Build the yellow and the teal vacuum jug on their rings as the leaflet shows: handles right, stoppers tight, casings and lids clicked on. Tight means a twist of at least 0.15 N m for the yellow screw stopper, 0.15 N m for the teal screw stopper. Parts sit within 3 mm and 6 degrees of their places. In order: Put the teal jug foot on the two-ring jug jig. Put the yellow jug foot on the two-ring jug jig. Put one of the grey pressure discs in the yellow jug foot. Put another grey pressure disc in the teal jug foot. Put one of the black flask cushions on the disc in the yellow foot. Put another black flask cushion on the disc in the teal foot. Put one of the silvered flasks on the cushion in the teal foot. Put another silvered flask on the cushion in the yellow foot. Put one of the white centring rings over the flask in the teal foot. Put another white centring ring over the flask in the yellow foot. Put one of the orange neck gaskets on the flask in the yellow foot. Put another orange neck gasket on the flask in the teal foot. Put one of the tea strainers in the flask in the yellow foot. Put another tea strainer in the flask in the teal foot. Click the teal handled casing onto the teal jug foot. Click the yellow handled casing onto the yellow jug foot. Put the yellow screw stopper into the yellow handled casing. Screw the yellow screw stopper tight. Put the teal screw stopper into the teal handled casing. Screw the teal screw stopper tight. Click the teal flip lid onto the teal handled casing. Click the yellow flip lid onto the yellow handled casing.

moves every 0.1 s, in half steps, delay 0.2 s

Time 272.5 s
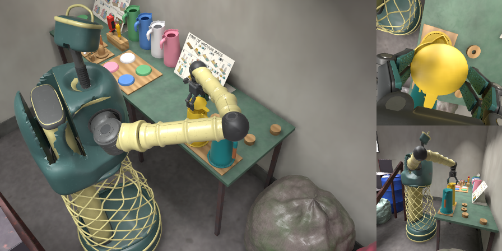C549 R509845597500600501574500567094e544764484

R500514498
hold
hold
hold
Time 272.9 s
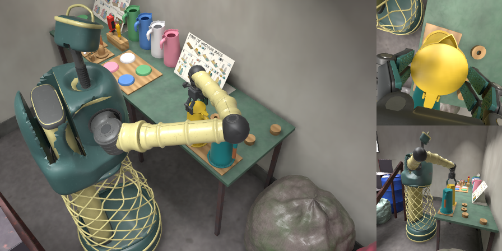C549 R508849595499600500574500567094e544766483

R500500500500500500511
R498500500
hold
hold
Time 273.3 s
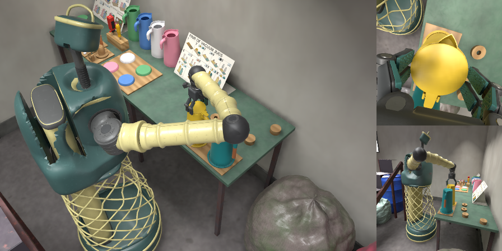C549 R508850595499600500574500567099e544766483

R500492502
R500478502
R500468500
R498468500
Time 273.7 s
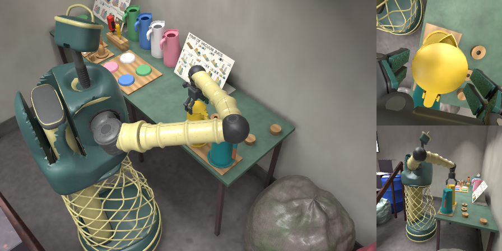C549 R508848595499600500574500567106e544766483

R498478500e498494498
hold
hold
hold
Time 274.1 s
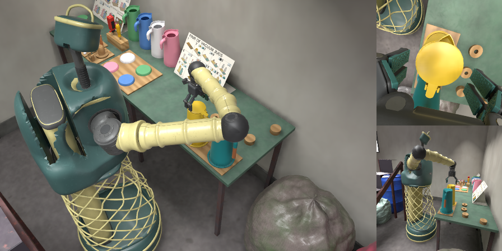C549 R508843595500600500574500567106e543763482

hold
R498500500500500500460
R500500500500500500460
R500500500500500500460
R500498500500500500478
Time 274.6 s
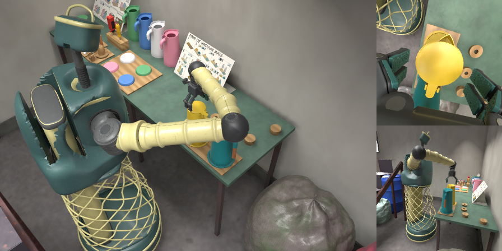C549 R508843595499600500574500567102e543763482

hold
hold
R498506502
R498516502
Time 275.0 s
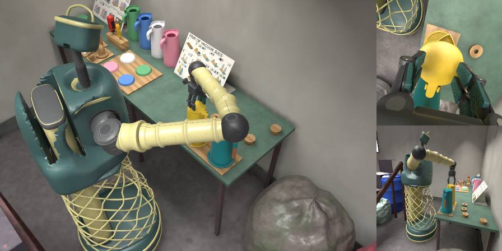C549 R508843595499600500574500567060e543763482

R498518502
R498514502
R500508500
R500504500
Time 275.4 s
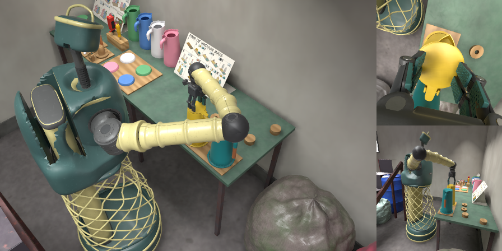C549 R508845595499600500574500567060e544764483

hold
hold
R498510500
R498518500
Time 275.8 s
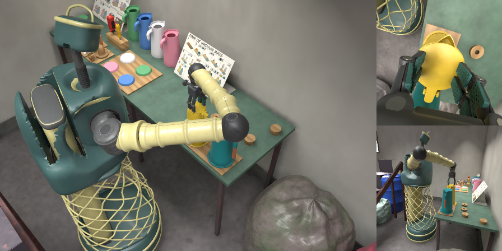C549 R508846595500600500574500567060e544764483

R500522500e504518501
R500524500500500500497
R500524500
R500522500500500502496
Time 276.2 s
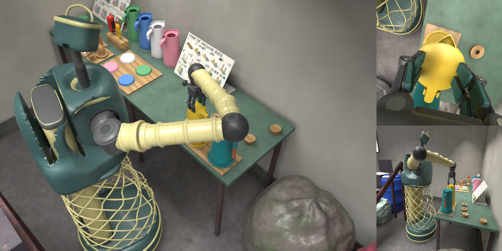C549 R508846595500600500574500567061e544764484

R500512500500500502509
R500502500500500500490
R500502500502500500510
hold
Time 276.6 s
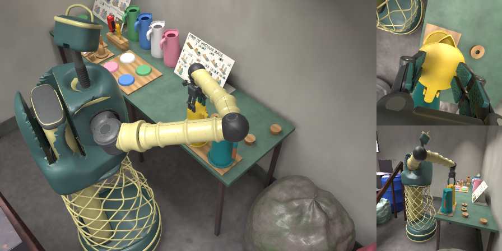C549 R508846595500600500574500567059e544764484

R500504502500500500509
hold
hold
hold
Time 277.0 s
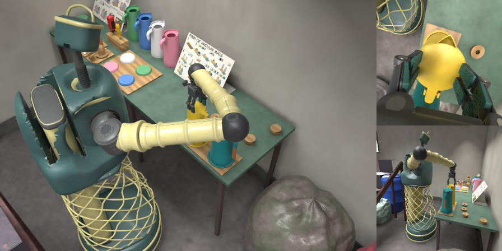C549 R508846595500600500574501567066e544764484

R500500498
hold
hold
hold
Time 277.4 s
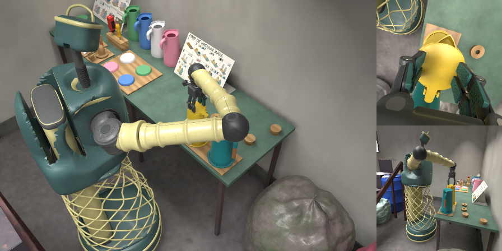C549 R508846595500600500574500567060e544764484

hold
R498480502500500500540
R498456502500500500540e496486491
R498436502502500500540e492478490
R500424500500500500534e489466488
R500420500e488462490
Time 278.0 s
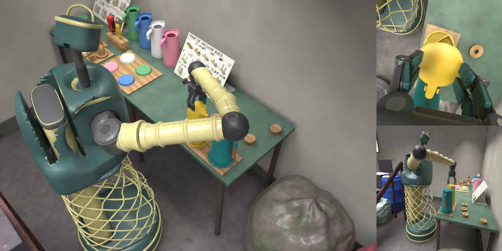C549 R508842595500600500574500567078e543762483

R500424502e488466492
R500438502
R500456500
R498478500
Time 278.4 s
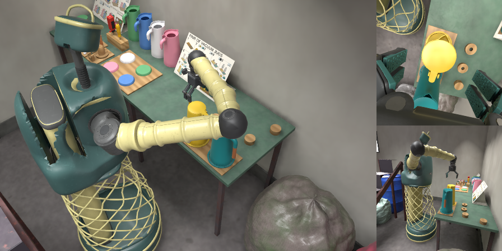C549 R508825595500600500574500567112e541755480

hold
R500500500
hold
hold
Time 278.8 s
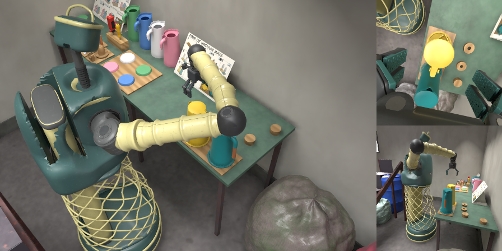C549 R508819595500600500574500567112e539751480

hold
hold
hold
hold
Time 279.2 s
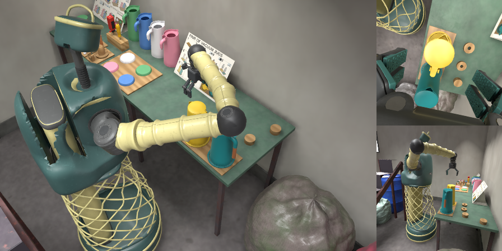C549 R508819595500600500574500567112e539751480

hold
hold
hold
hold
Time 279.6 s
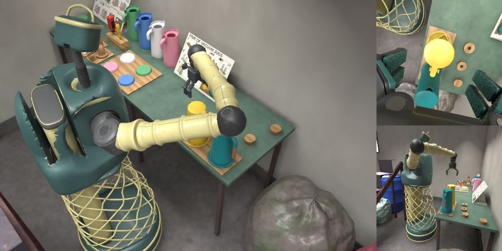C549 R508819595500600500574500567112e539751480

done
